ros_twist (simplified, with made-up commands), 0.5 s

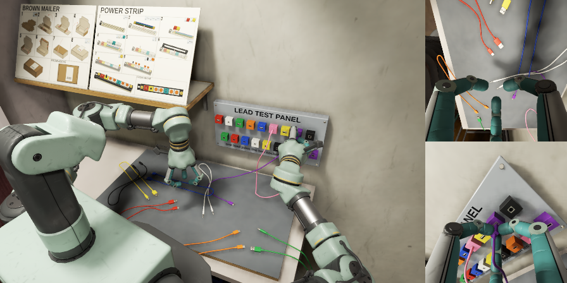R 746 -98 247, 97 26 -2, 2 -16 -99, 9, tips 0 -12 132, 12 6 132, -10 6 133. L 454 166 142, 0 0 -100, 74 67 0, 28, tips 0 22 132, 20 -12 133, -19 -11 132. Base. Camera -73 -357 799, 66 50 -56, 57 -82 -6

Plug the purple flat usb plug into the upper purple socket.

right_twist: {linear: {x: -0.010, y: -0.002, z: -0.001}, angular: {x: 0.00, y: 0.00, z: 0.00}}
right_gripper: {position: 0.016}
right_thumb: {thumb_x: 0.000, thumb_y: -0.033, thumb_z: 0.020}
right_index: {index_x: 0.039, index_y: 0.023, index_z: 0.030}
right_middle: {middle_x: -0.041, middle_y: 0.025, middle_z: 0.030}
left_twist: {linear: {x: 0.001, y: 0.000, z: 0.000}, angular: {x: 0.00, y: 0.00, z: 0.00}}
left_gripper: {position: 0.028}
left_thumb: {thumb_x: 0.000, thumb_y: 0.000, thumb_z: 0.000}
left_index: {index_x: 0.000, index_y: 0.000, index_z: 0.000}
left_middle: {middle_x: 0.000, middle_y: 0.000, middle_z: 0.000}
cmd_vel: {linear: {x: 0.000, y: 0.000}, angular: {z: 0.000}}
